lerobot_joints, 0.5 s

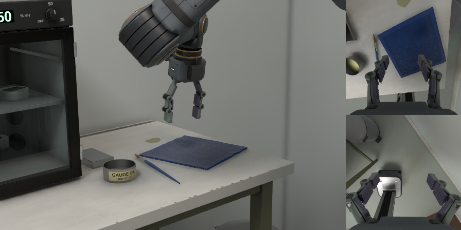R joints 49 0 44 0 -93 0, 641 -215 890, 0 0 -100, 0 -100 0, 106. L joints -9 48 108 39 -87 50, 416 410 868, 12 11 -99, 60 -80 -2, 70. Torso joints 780. Camera -960 295 1213, 96 10 -24, 10 -100 -2
{"right_j1.pos": 49.2, "right_j2.pos": -0.1, "right_j3.pos": 44.2, "right_j4.pos": -0.1, "right_j5.pos": -93.3, "right_j6.pos": 0.0, "right_grip.pos": 100, "left_j1.pos": -9.4, "left_j2.pos": 47.7, "left_j3.pos": 107.8, "left_j4.pos": 39.4, "left_j5.pos": -87.5, "left_j6.pos": 49.9, "left_grip.pos": 66, "t1.pos": 779.7}

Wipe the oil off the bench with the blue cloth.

{"right_j1.pos": 49.2, "right_j2.pos": -0.1, "right_j3.pos": 44.2, "right_j4.pos": -0.1, "right_j5.pos": -93.3, "right_j6.pos": 0.0, "right_grip.pos": 100, "left_j1.pos": -6.5, "left_j2.pos": 38.4, "left_j3.pos": 106.1, "left_j4.pos": 28.0, "left_j5.pos": -89.7, "left_j6.pos": 58.9, "left_grip.pos": 66, "t1.pos": 779.7}
